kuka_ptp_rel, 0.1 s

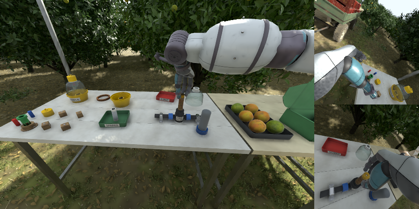R joints 147 37 -99 103 71 -101 107, 797 -149 178, 1 1 -100, 71 -70 -1, 33, tips 21 31 153, 34 85 154, 9 85 155. L joints 14 74 56 140 38 -106 141, 550 591 297, 88 11 -46, 20 -97 14, 119, tips 21 14 152, 30 -130 154, 6 -130 154. Torso joints 268. Base. Head -1 30. Camera 271 -2 421, 86 -2 -51, -3 -100 0

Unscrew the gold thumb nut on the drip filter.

R: PTP_REL {A1 2.27, A2 -3.42, A3 -4.24, A4 -4.38, A5 6.87, A6 -2.54, A7 10.68}
R: GRIP(33.0)
L: PTP_REL {A1 -0.02, A2 -0.07, A3 0.01, A4 0.04, A5 -0.04, A6 0.00, A7 -0.03}
